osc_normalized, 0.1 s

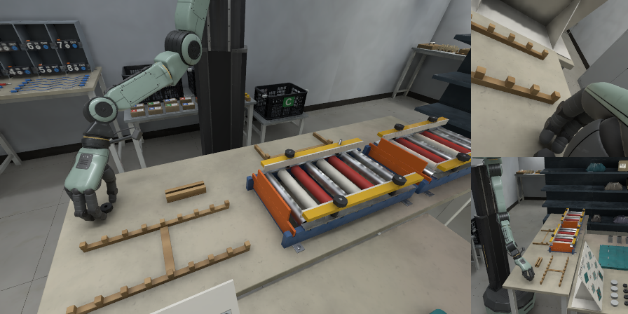R 625 -278 21, 4 0 -100, 99 -12 4, 41, tips 19 26 148, 31 86 150, 8 86 150, -13 48 79. Base. Camera 1017 83 487, -81 0 -59, -1 100 2

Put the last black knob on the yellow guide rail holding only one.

[0.000, 0.000, 0.000, 0.000, 0.000, 0.000, 0.30, 0.003, 0.006, 0.003, 0.000, 0.000, 0.000, -0.001, -0.012, 0.000, 0.000, 0.000, 0.000, 0.000, 0.000, 0.000]
